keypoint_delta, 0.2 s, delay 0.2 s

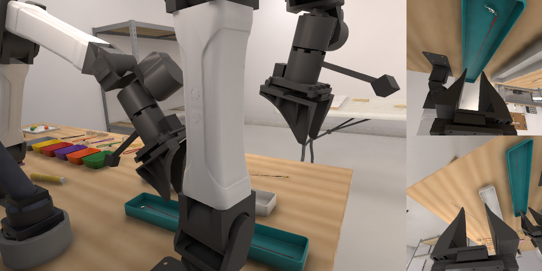R 187 127 448, -16 97 16, -72 -1 -70, 44. L -70 217 429, 48 83 -29, 53 -1 85, 31. Camera 280, -1 25 97, 100 5 0

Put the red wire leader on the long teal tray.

R500500500 L469439522511496508503498492
